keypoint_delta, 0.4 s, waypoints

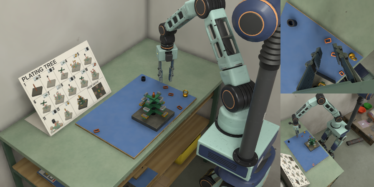R 129 1068 1508, 0 100 -1, 98 0 21, 38. Base. Camera 1156, 0 61 79, 100 0 0

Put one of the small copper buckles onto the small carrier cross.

R504529512499499503500499500 B500500500
